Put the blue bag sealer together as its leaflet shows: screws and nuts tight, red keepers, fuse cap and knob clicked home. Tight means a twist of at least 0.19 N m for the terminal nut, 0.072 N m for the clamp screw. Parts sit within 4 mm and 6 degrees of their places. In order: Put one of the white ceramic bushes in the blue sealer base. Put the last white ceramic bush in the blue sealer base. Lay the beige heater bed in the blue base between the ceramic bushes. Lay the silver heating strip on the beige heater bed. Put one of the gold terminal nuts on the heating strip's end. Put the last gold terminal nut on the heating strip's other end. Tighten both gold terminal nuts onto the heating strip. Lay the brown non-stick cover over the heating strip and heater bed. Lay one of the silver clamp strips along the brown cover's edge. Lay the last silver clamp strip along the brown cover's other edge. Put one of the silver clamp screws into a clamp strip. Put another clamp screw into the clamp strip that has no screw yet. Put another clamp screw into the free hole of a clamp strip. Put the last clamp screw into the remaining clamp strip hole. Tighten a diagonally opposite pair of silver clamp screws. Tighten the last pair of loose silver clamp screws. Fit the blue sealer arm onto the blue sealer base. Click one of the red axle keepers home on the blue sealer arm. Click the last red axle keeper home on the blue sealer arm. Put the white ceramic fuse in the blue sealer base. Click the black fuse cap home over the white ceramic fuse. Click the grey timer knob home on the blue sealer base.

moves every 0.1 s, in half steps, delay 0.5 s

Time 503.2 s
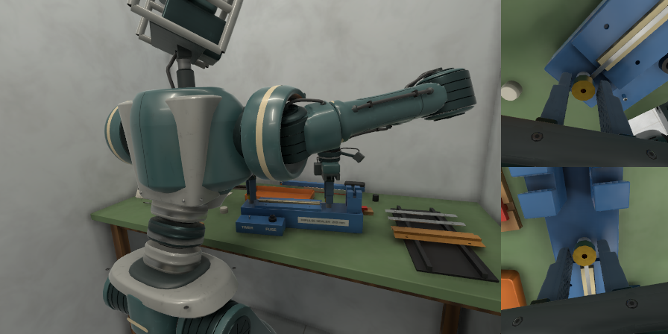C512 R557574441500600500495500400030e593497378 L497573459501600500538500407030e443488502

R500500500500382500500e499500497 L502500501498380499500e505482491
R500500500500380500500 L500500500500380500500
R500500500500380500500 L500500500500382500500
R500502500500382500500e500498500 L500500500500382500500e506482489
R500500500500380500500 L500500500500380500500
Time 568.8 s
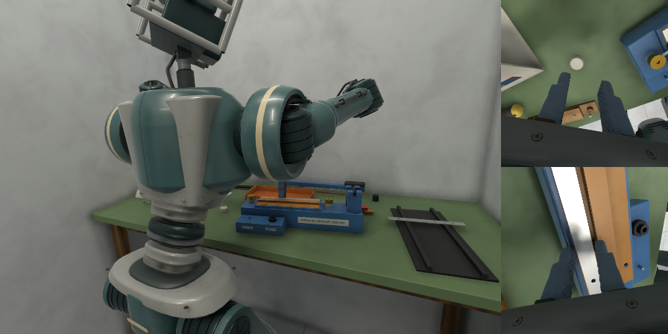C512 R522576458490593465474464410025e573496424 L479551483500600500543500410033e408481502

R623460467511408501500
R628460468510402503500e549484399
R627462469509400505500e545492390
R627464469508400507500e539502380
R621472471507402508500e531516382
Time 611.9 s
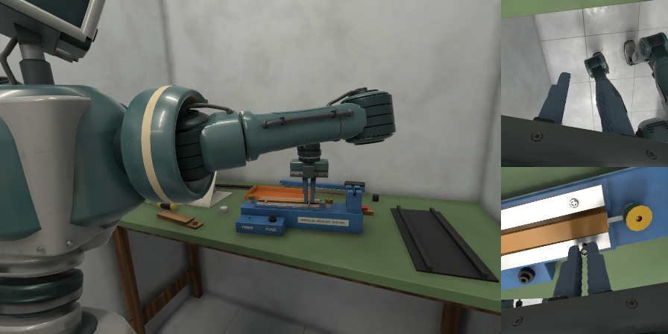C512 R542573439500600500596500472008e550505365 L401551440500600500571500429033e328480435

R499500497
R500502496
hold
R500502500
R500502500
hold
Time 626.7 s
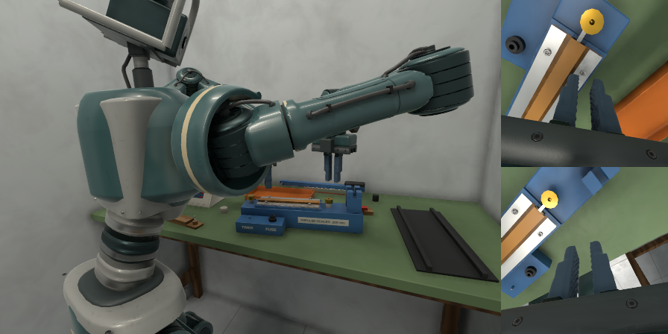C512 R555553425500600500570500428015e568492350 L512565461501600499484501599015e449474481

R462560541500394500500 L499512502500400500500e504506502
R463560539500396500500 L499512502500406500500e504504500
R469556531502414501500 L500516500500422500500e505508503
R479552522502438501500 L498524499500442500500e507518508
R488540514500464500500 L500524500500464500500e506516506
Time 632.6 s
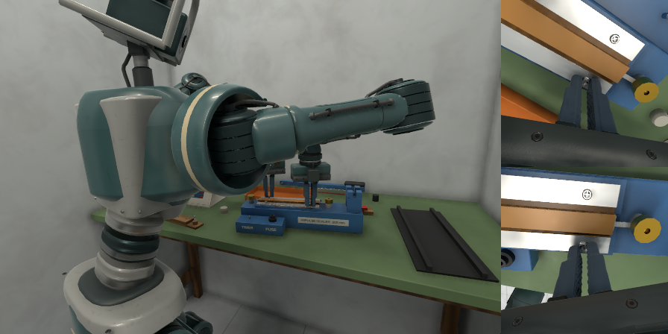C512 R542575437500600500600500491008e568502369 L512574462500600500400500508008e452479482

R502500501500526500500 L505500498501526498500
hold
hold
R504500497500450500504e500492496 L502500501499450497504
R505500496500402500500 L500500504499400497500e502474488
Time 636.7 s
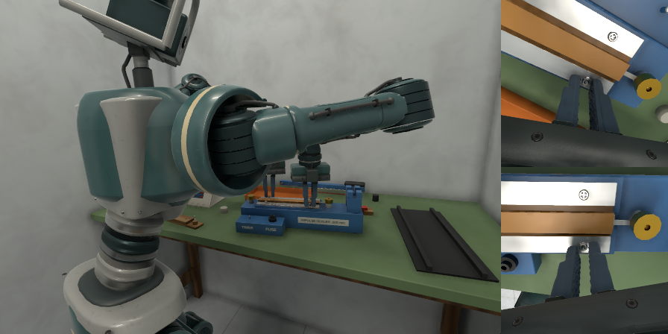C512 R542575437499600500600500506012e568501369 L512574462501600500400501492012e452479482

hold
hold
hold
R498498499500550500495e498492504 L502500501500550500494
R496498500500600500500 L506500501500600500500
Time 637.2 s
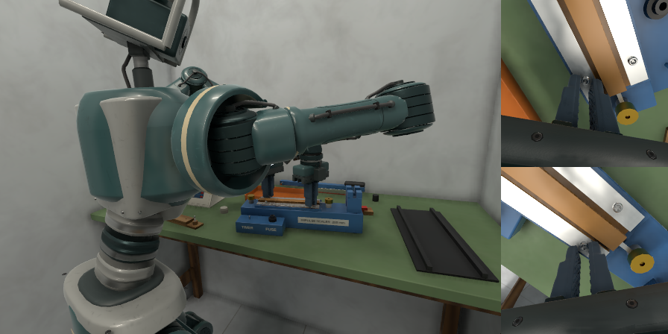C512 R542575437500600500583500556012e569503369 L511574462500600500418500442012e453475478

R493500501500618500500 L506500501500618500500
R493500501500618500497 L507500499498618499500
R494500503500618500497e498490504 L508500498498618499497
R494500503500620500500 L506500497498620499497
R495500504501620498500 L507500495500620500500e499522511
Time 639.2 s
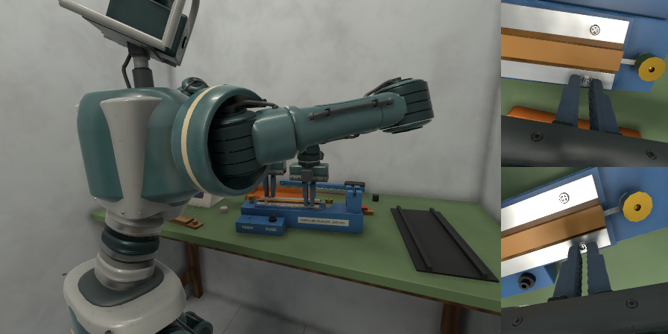C512 R541575437500600500596500473009e568501369 L513574462500600500403500526012e451482484

R500500500500496500500
hold
hold
R497500501500550500494 L502500501500548500494
R496500500500600500500 L505500503500598500500
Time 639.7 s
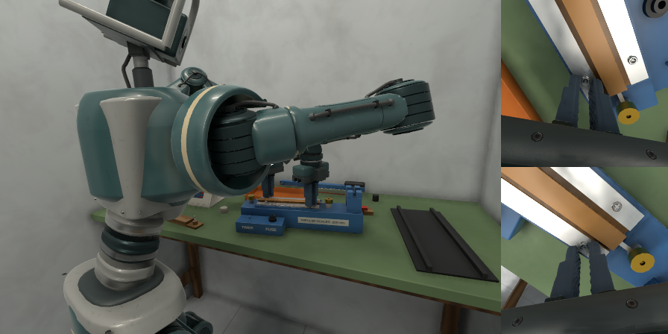C512 R542575437500600500583500556012e568502369 L512574462501600500418501443012e453475479

R494500499500618500500 L506500501500618500500
R493500501502618501500e498494504 L507500499500620500500
R495502502500620500497 L507500499500620500497
R494502503500620500500 L508500498500620500497
R495502504500620500500 L507500495498618499500e499522511
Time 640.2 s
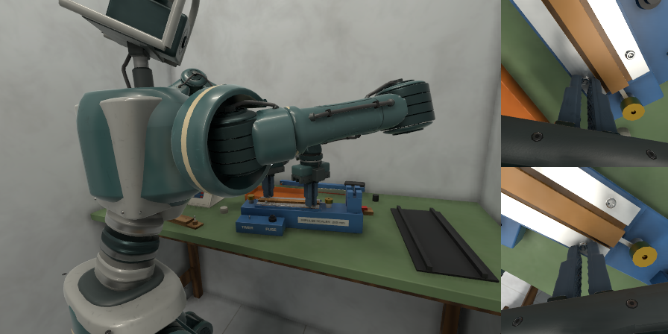C512 R542575437500600500594500535009e568502369 L512574462501600500407501464008e452476480

R497502505500610500500e497494510 L507500495498610499500
R498500504500570500500 L505500496498570499500
L504500497499526497500
hold
hold
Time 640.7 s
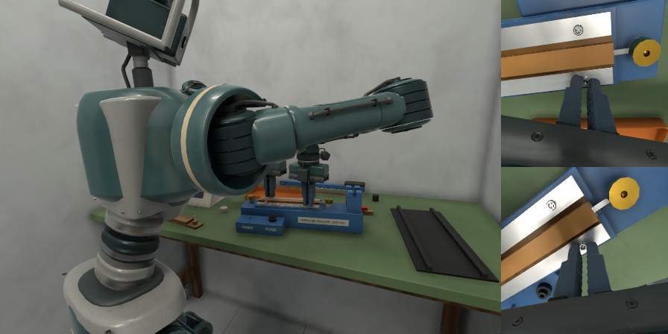C512 R541575438500600500573500431008e568501370 L513574462500600500427500568008e451485485

R501500498500450500504 L502500501500450500504
R505500496500402500500 L500500504500400500500
R505502496500382500500 L495502504500380500500
R505500496500380500500e501500494 L494500503500380500500
R505500498500380500500 L493500501500380500500
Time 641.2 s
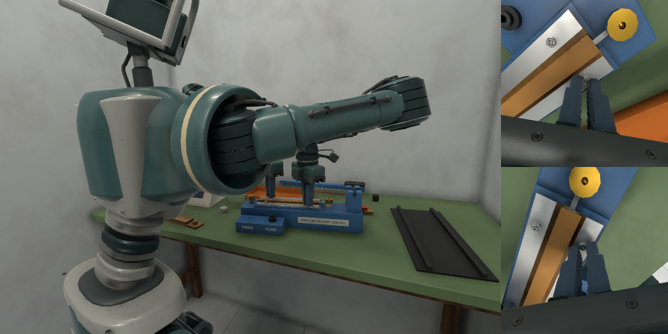C512 R540575438500600500538500408008e568500371 L514574461500600500462500592008e450487487

R507500499500382500500 L493500501502380501500e506466476
R506500501500382500500 L494500499502380501500
R506500501500388500500 L494500499500390500500
R504500500500430500500 L496500500500430500500
R502500501500474500500
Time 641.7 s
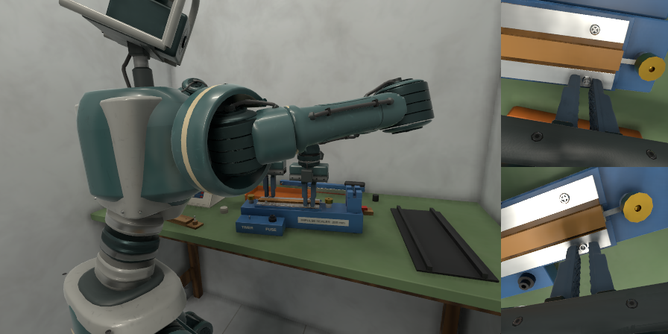C512 R541575437500600500596500474012e568501369 L513574462500600500403500526012e451483484

L501500498500496500500
hold
hold
R498500499500550500495e498492504 L502500501500550500494
R494500499500600500500 L505500503500600500500
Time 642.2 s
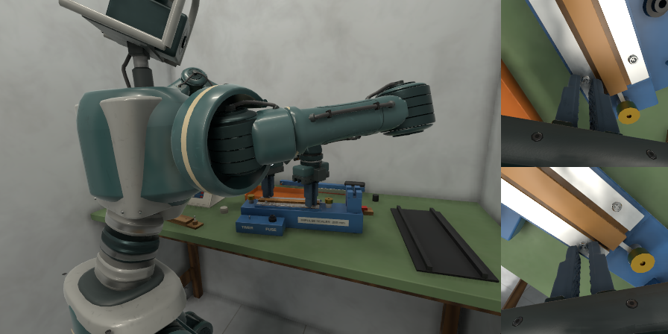C512 R543575437500600500583500556012e569503369 L511574462500600500418500443012e453476479

R494500499500618500500 L505500503500618500500
R493500501500618500497 L506500501500618500500
R494500503500620500500e498490504 L507500499500620500500
R495500504500620500497 L508500498498620499497
R495500504500620500500 L506500497498620499500e498522512
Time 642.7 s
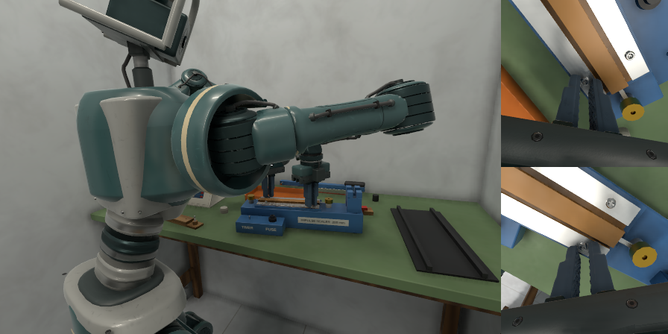C512 R542575437500600500594500535009e568502369 L512574462500600500407500464009e452476479

R497500505500610500500 L506500497498610499500
R498500504500570500500 L506500497500568500500
L505500498499524497500
L504500500499504497500
hold
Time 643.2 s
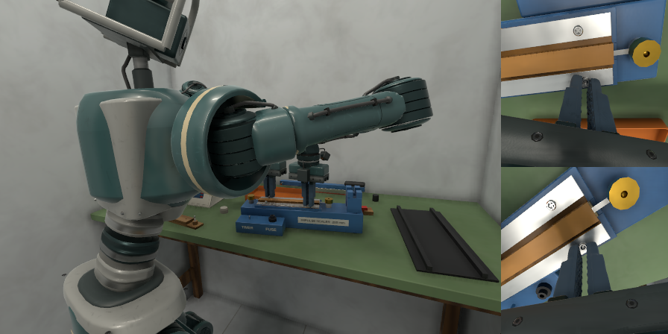C512 R541575438500600500573500431008e568501370 L513574462500600500427500568008e451485485

hold
R503500499500452500504 L502500501501450498504
R505500496500402500500 L500500504501400498500
R505502496500382500500 L498500504500380500500
R505500496500380500500e502500492 L495500502500380500500e505470482
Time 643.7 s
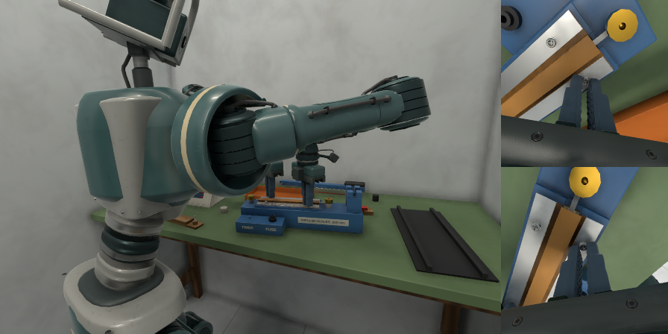C512 R540575438500600500538500408008e568500371 L513574461500600500461500592008e450488487

R505500498502380501500 L492500502502380501500
R505500498502380501500 L493500501502380501500
R506500501500382500500e500502500 L494500499500380500500
R506500501500390500500 L494500499500390500500
R504500502500430500500 L496500500500430500500
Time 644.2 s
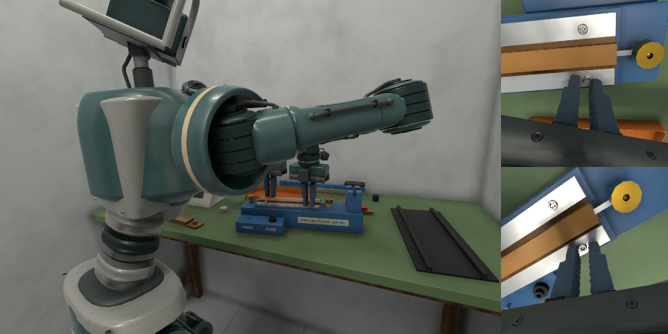C512 R541576437500600500588500453012e568502370 L513574462500600500411501546012e451485485

R503500499500474500500
R500500500
hold
R500500500500508500495 L500500500500508500494
R498500499500550500500 L503500499500550500500
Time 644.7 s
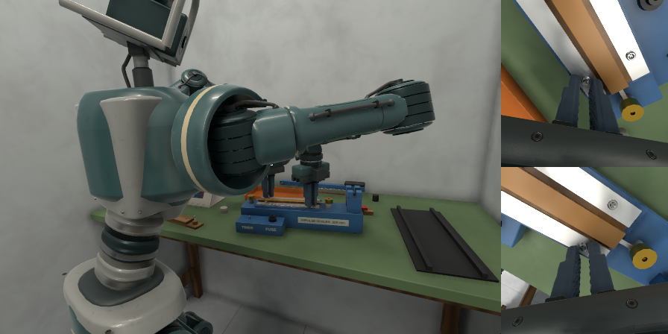C512 R542575437499600501585500552012e568502369 L512574462500600500416500447012e452477480

R494500499500594500500 L504500500500594500500
R494502499500616500500e498492504 L507500499500614500500
R493502501500618500500 L507500499498620499497
R494502503500620500497 L508500498498620499497
R494502503500620500500 L507500495500620500500
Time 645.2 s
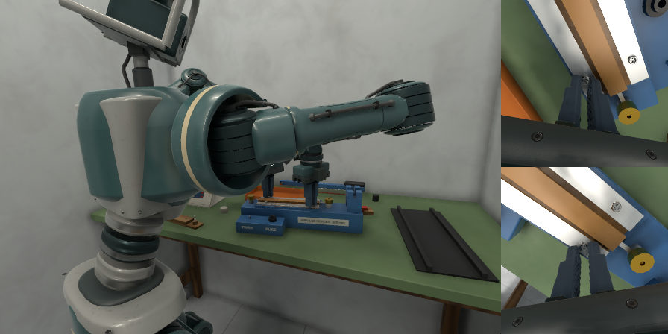C512 R543575437499600500586500551009e569502369 L512574462500600500414501448008e452476479

R495502504500618500500e498494508 L506500494500618500500e499522511
R497502505500610500500 L506500494498610499500e500518509
R498502504500570500500 L505500496498570499500
R499502502500526500500 L504500497498526499500
hold
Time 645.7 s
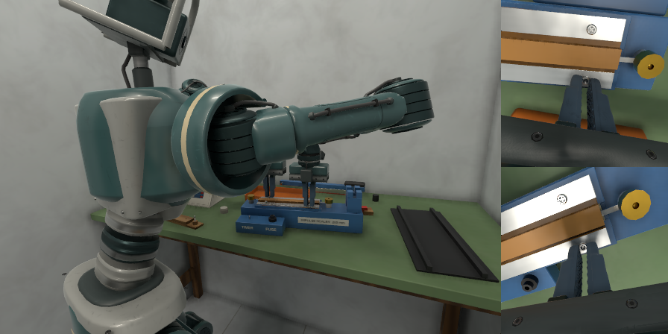C512 R541575437500600501586500449008e568501369 L513574462500600500413500550008e451484485

hold
R501500498500450500504 L500500500500450500504
R505500496500400500500 L499500502500400500500
R505502496500382500500 L496500503500380500500
R505500496500380500500 L494500503500380500500
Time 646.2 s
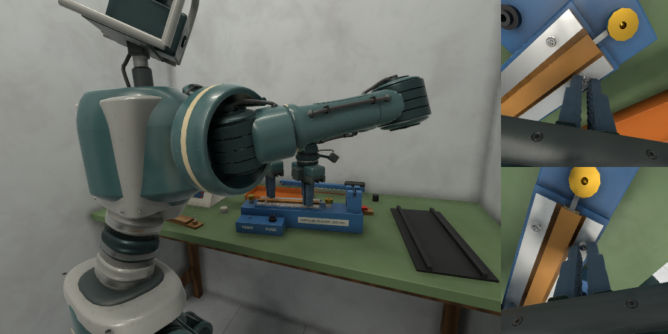C512 R540575438500600500538500407008e568500371 L514574462500600500461500592008e451487487

R505498498500380500500e500500496 L494500503500380500500e504468480
R507500499500380500500 L495500502501380498500
R506500501500382500500 L494500499502380501500
R506500501500388500500e500500500 L494500499502388501500
R504500500500430500500 L496500500500430500500
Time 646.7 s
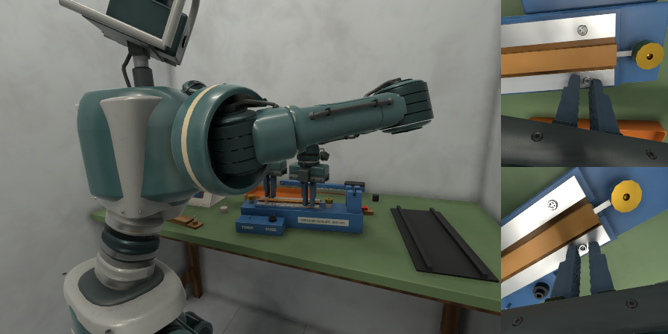C512 R541576437500600500588500452012e568501370 L513574462500600500411500546012e451485485

R502500501500474500500
hold
L500500500500500500500
hold
hold
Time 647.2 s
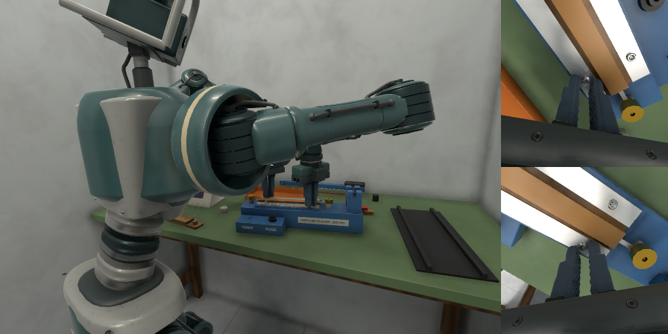C512 R543576437500600500585500553012e568502369 L512574462501600501416501446012e453476479

R496500498500550500495 L504500500500550500494
R494500499500600500500 L506500501500600500500
R494500499500618500500 L506500501500618500500
R493500501500618500500e499492502 L507500499500620500500
R495500502500620500500 L508500498498620499497
R494500503500620500497 L506500497498620499500
R495500504500620500500 L507500495498618499500
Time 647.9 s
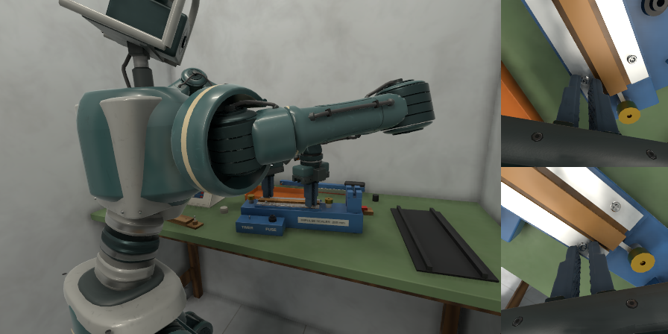C512 R542575437500600500589500545010e568502369 L512574462501600500411501454009e452477480

R495500504500610500500e497496510 L506500494500610500500
R498500504500570500500 L505500496498570499500
L504500497498526499500
R500500500500504500500
hold
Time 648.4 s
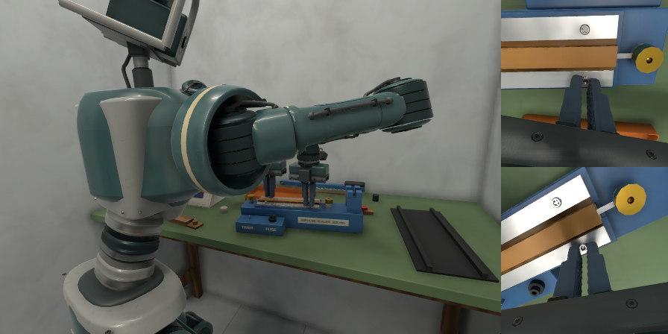C512 R541576437500600500586500449008e568501370 L513574462500600500414500550008e451485486

hold
R501500498500450500504 L502500501501448498504
R503500495500400500500 L499500502501400498500e502474488
R506502494500382500500 L496500503500382500500
R505500496502382501500e500500496 L494500503500380500500
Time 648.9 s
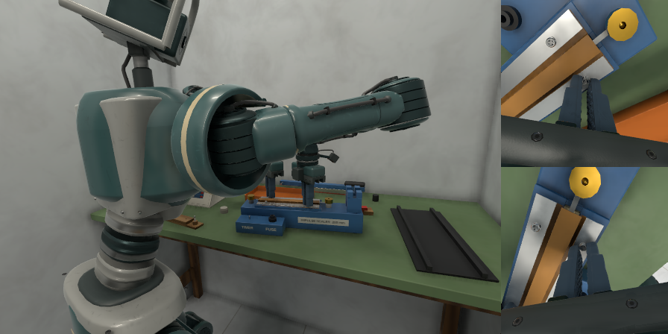C512 R540575438500600500538500407008e568501371 L514574461500600500462500592008e450489487

R505500498500382500500 L494500503500380500500
R507498499500380500500 L493500501500380500500
R506500501499380502500 L494500499500382500500
R505500503500388500500e500502500 L494500499502390501500
R504502502500430500500 L496500500502430501500e507478479
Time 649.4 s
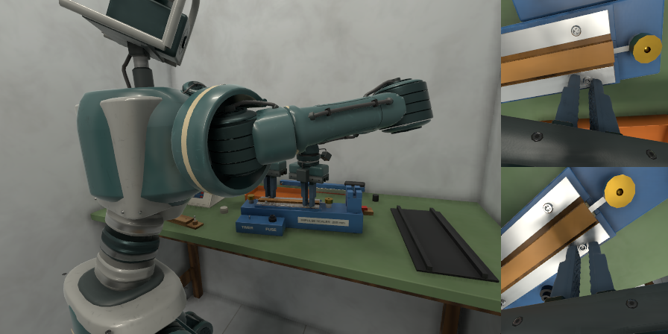C512 R541576437500600500582500443012e568502370 L513574462500600500417500556012e451485485

L498500499500474500500
R500500500
R500500500500500500500 L500500500
hold
hold
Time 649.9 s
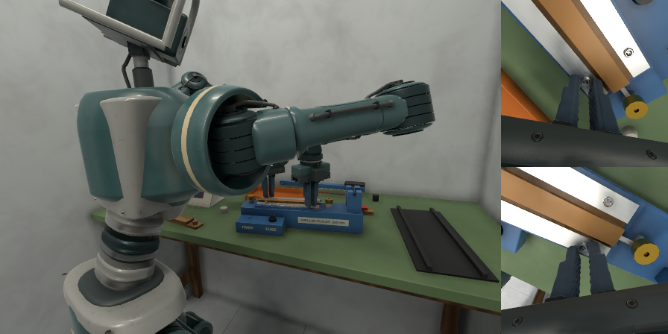C512 R542576437500600500588500547012e568502369 L512574462500600500412500453012e452478480

R498500499500550500495 L502500501500550500494
R495500497500600500500 L505500503500598500500
R494500499500618500500 L506502501500618500500
R493500501500618500500e499490502 L507502499500620500500
R495500502500620500497 L507500499500620500497
R494500503500620500500 L508500498498618499500
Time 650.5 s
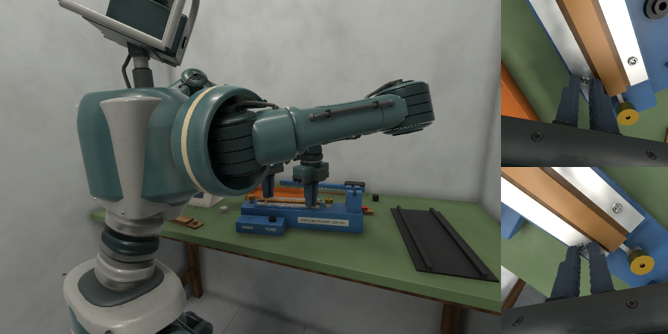C512 R543576437499600500582500557012e568502369 L512574462500600500418500443012e452476479

R495500504500620500500 L506502497498618499500
R495500504500610500500 L507502495498610499500
R498500504500570500500e498490504 L505502496500570500500
L504502497501526498500e501498498
hold
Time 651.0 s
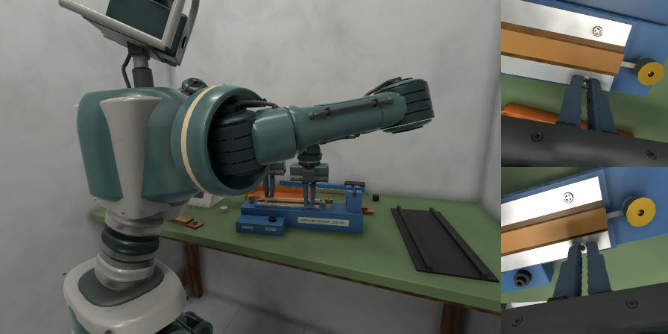C512 R541576437500600501595501470008e568501369 L513574462500600500405500530008e451484485

R500500500500500500500
hold
hold
R501500498500450500504 L502502501498450499504
R503500495500400500500 L501502503498400499500
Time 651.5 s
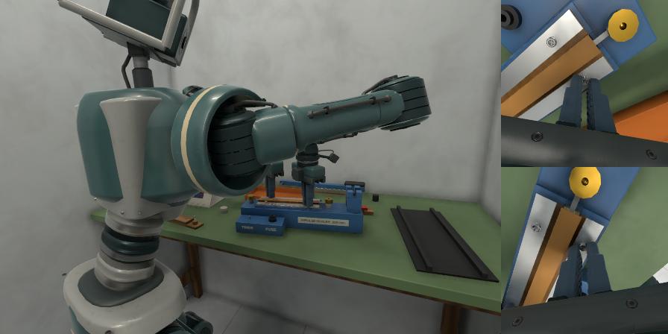C512 R540576438500600501538501408008e568500371 L513574461500600500461500592008e450488487

R505500496500382500500 L496502503500380500500
R505500496500382500500 L494500503502380501500e505468482
R506500497500382500500 L494498503502382501500
R507500499500380500500 L495498502501382498500
R506500501498380499500e500500500 L494500499501380498500
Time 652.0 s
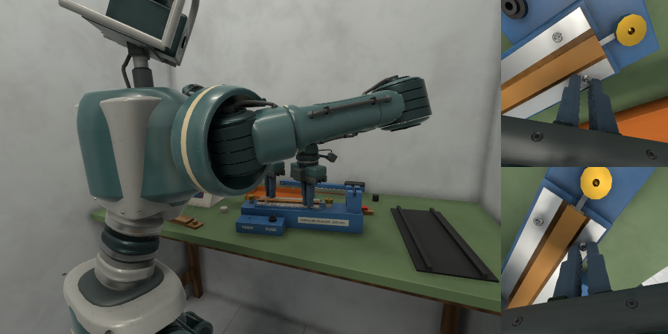C512 R540576438500600501560501420008e568500371 L514574462500600499440501580012e450488487

R506500501498390499500 L494500499500388500500
R504500502500430500500 L496500498499430502500
R502500501
R500500500500496500500 L500500500500496500500
R500500500
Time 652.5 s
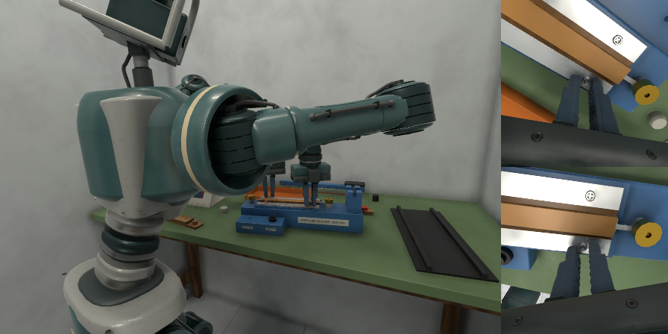C512 R542576437499600501598500518012e569502369 L512574462501600500402501482012e451480483

hold
R500500500500508500494 L500500500500508500495
R498500499500550500500 L502500501500550500500
R495500497500594500500e499494502 L504500502500594500500
R494500499500614500500 L506500501500614500497
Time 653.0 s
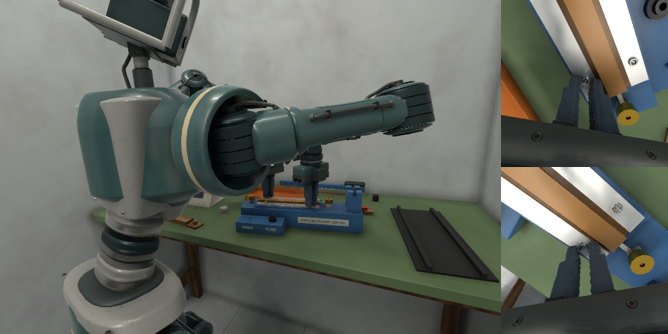C512 R543576437500600500582500557012e568502369 L512574462500600500418500442012e452477480

R493500501500620500500 L507500499500620500497
R495500502500620500497e499492502 L507500499498620499500
R494500503500618500500 L506500497498618499500
R495500504500620500500 L507500495500618500500
R497500505500612500500 L506500494500612500500e501518507
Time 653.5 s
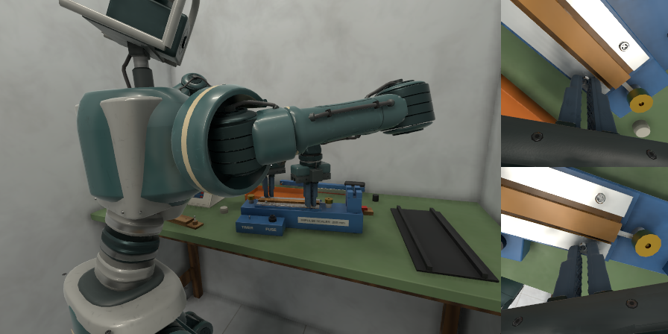C512 R542576437500600500599500513008e568502369 L512574462500600500401500485008e451479482

R498500504500570500500 L505500496498570499500e498506504
L504500497498526499500
hold
R500500500500500500500
L503500499499498497500
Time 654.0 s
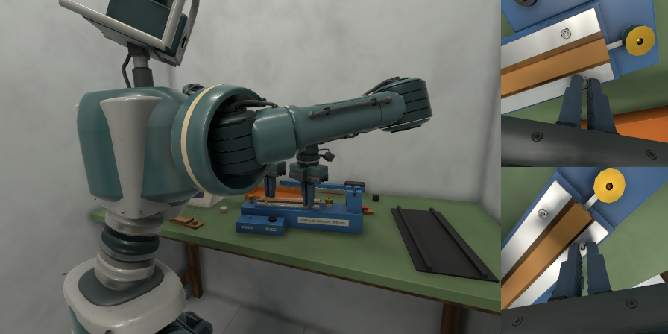C512 R540576438500600500556500417008e568501370 L513574462500600500443499582008e450487487

hold
hold
R501500498500450500504 L502500501500450500504
R503500495500400500500 L501500503500400500500
R505502496500382500500e502500492 L498500504501380498500
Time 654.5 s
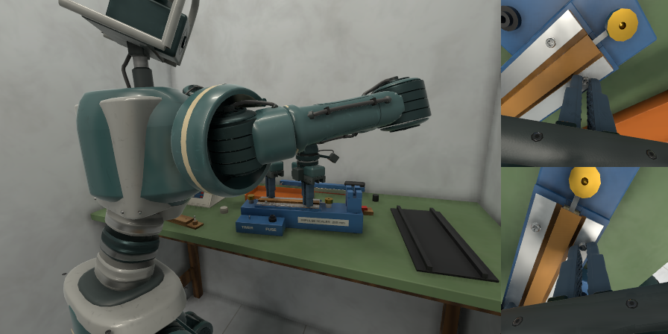C512 R540576438500600500538500407008e568501371 L513574461500600500462500592008e451488487

R506500497500382500500 L494502503501380498500
R505498498500380500500 L492500502500380500500
R505500498500380500500 L493500501500380500500
R506500501500380500500e501500498 L494500499500380500500e509468475
R506500501500390500500 L492500498499388502500
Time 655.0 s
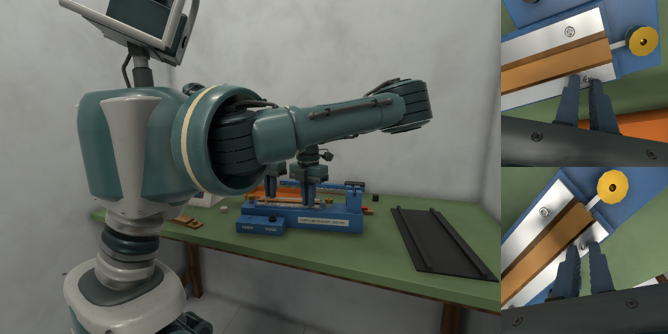C512 R541576438500600500568500427012e568501370 L514574462500600500432500573012e451487486

R504500502500432500500 L496500498500430500500
R502500501500474500500 L498500499
hold
L499500502499500502500
hold
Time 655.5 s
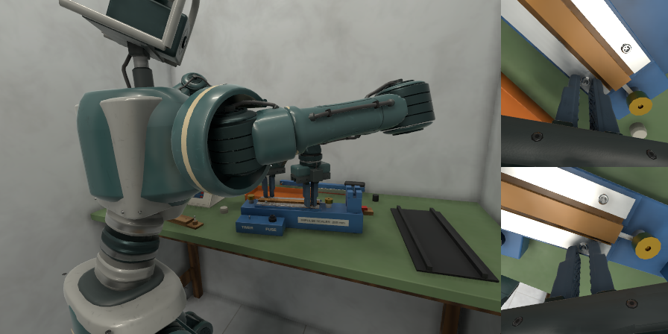C512 R542575437500600500592500538012e568502369 L512575462501600500408501461012e452479482

hold
R498502499500550500494 L504500500500550500494
R496502498500600500500 L506500501500600500500
R494500499500618500500e499492502 L506500501500618500500
R493500501500618500500 L507500499500618500500
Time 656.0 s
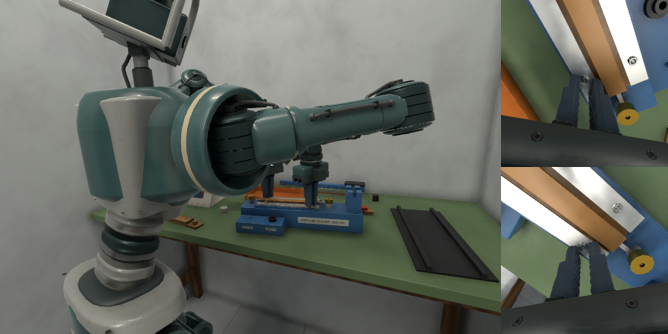C512 R542575437500600500582500557012e568502369 L511575462500600500418500442012e452477480

R495500502500620500497 L508500498498620499497
R494500503500620500500 L506500497498620499500
R495500504500618500500e497490505 L507500495498618499500
R497500505500610500500 L506500494498610499500e498518508
R498500504500570500500 L505500496499570497500
